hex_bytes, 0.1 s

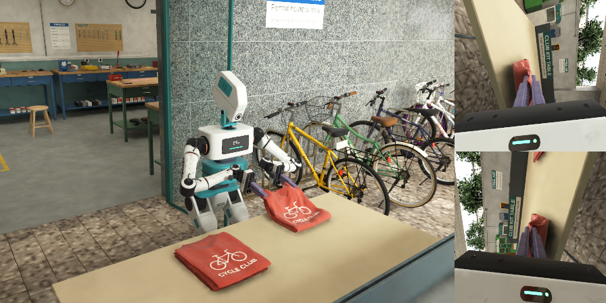R 211 840 1906, 57 24 -78, -14 97 19, 7. L 387 839 2035, 57 24 -78, 14 -97 -20, 7. Base. Camera 1741, 1 30 95, 100 -2 0

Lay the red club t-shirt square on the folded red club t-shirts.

7FE7BA8017BE7FC7FBFFA7FB8427FD8367FE7F6FFF800800800
